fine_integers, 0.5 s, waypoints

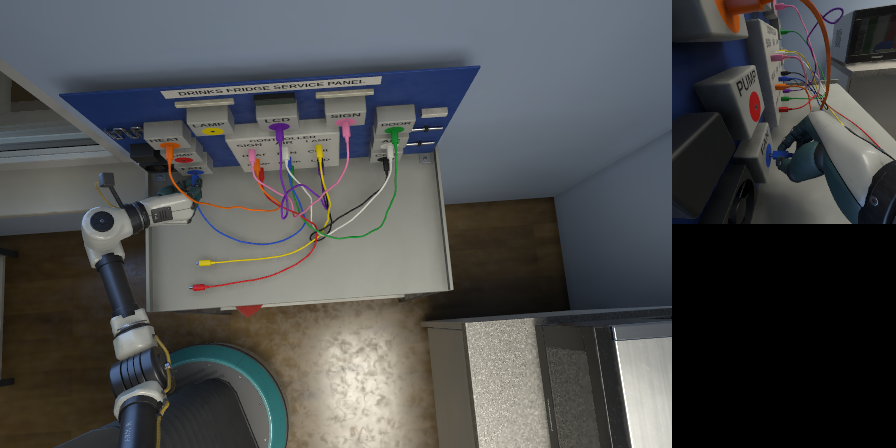R 552 -393 93, 51 -50 -70, -56 -81 17, 0, tips 11 37 123, 16 57 126, 7 45 63, -10 43 56, -22 41 51. Base. Camera 142 -557 1270, 16 -7 -98, -41 -91 0
55217,-39251,9308,24990,-6853,9579,0,1149,3684,12340,1616,5709,12553,651,4491,6276,-1006,4258,5597,-2175,4126,5107,0,0,0

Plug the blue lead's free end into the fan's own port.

56327,-39404,8955,24518,-7625,9523,0,2040,6840,10777,2282,2384,10670,645,4496,6248,-1064,4214,5648,-2155,4176,5107,11,2,4
